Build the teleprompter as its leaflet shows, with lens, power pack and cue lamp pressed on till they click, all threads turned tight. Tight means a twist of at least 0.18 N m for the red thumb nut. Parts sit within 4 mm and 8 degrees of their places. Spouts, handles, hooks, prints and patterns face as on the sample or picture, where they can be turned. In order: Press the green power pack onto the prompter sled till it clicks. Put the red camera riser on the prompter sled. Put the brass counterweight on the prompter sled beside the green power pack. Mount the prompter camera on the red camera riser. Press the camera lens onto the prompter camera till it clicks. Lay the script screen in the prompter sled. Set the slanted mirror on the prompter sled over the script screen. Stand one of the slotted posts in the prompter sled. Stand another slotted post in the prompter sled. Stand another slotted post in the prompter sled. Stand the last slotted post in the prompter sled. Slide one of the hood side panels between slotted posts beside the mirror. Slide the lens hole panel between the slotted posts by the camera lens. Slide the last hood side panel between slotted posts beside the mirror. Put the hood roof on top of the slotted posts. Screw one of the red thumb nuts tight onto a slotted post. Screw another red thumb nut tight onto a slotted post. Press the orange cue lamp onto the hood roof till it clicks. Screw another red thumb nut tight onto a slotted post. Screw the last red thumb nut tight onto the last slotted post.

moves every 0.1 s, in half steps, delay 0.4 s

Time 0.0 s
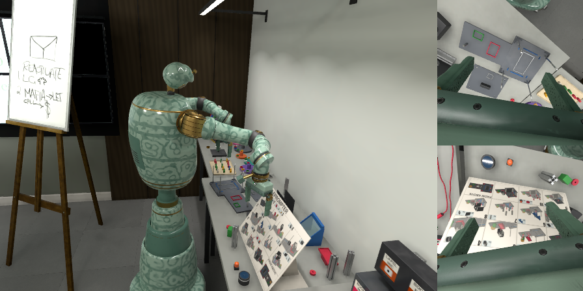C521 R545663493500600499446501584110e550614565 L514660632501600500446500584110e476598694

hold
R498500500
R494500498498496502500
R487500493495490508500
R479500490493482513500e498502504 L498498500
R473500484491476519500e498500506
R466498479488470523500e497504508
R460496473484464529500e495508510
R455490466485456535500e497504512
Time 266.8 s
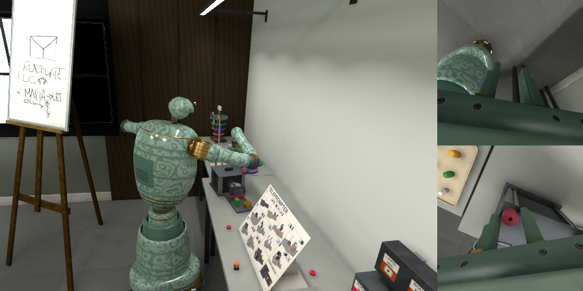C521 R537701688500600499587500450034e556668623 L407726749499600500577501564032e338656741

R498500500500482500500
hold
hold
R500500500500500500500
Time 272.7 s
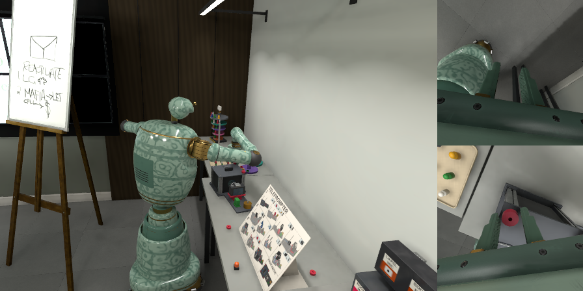C521 R537701689500600500586500450034e558662622 L407726749499600500577501564032e338656741

R500498500500460498479
R498500500500484500500
R500498500500494500500
hold
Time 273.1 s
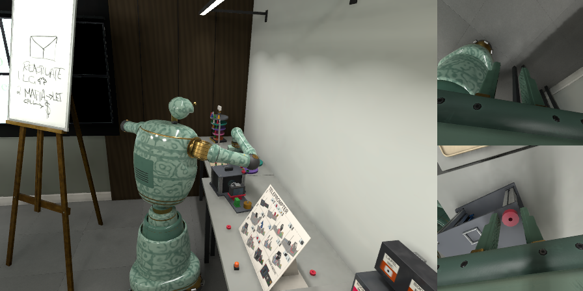C521 R538701688499600499597501524034e556668623 L407726749499600500577501564032e338656741

hold
R500500500500544500500
R500500500500588500500
R500500498500606500500
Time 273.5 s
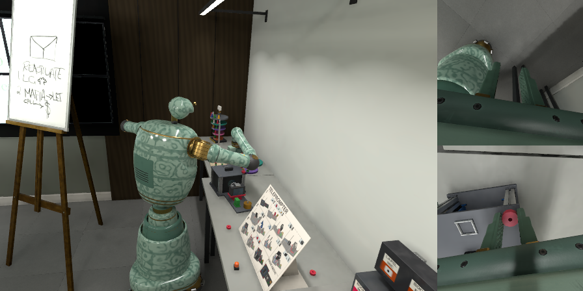C521 R538701689500600499591500542024e556669623 L407726749499600500577501564032e338656741

R498500498500608500500
R498500500500608500500
R498500500500608500500
R498500500500608500500
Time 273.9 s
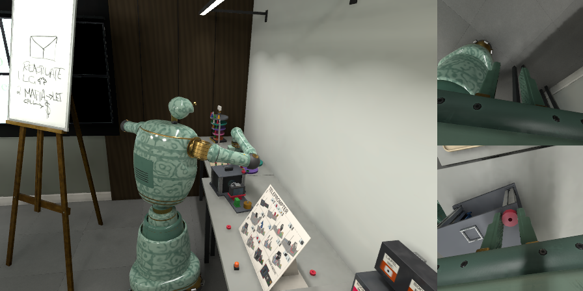C521 R538701689500600499599500513024e557666622 L407726749499600500577501564032e338656741

R498500500500608500500
R498500500500608502500
R498500500500608502500
R498500500500608500500e502480498
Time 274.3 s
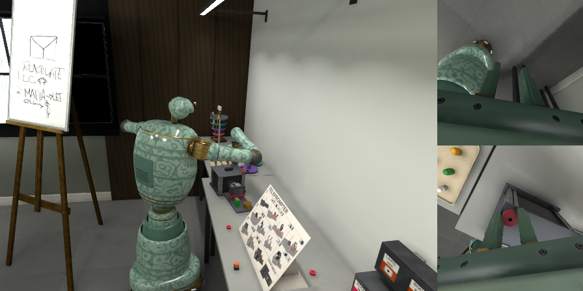C521 R538701688500600500579500439024e559659621 L407726749499600500577501564032e338656741

R498500502500608500500
R498500502502608500500
R498500502502608502500
R498500502502608502500
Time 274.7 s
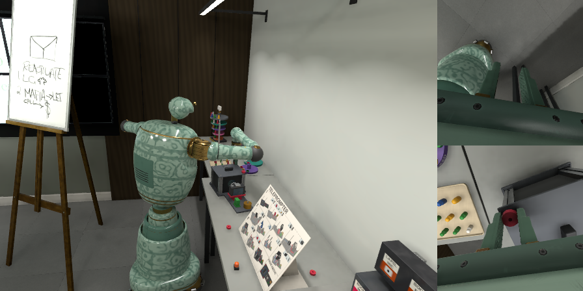C521 R538701688500600499502499400024e560652620 L407726749499600500577501564032e338656741

R498500502500608500500
R498500502500606500500
R497500503502606502500
R499500504502608502500
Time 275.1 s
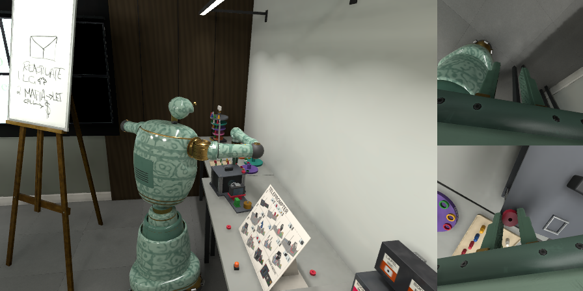C521 R538701688500600499437500422024e560648620 L407726749499600500577501564032e338656741

R499500504502610502500
R499500504502608500500
R499500504502608500500
R500500502502608500500
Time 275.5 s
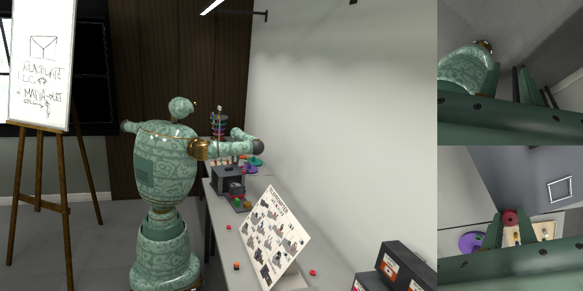C521 R538701688500600499401500489024e560642620 L407726749499600500577501564032e338656741

R500500502502608500500
R500500502502608500500
R502500502502602500510
R502500502502568500500
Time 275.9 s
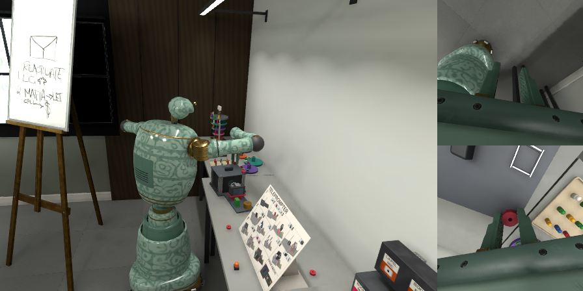C521 R537701688500600499422501563024e560637621 L407726749499600500577501564032e338656741

R502500502502522500500
R500498500502462500500
R498498500502414500500
R498500498500392498500
